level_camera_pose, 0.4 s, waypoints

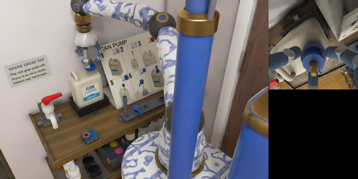R -212 554 963, 0 100 1, 86 1 -50, 44, tips 0 -30 147, 25 15 146, -26 15 147. Base. Camera 781, -2 59 81, 100 3 0
R447638491500600501586501450044t500500500i500500500m500500500 B500500500

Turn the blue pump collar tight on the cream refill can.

R447638491500600501586500449029t500508500i494496500m508496500
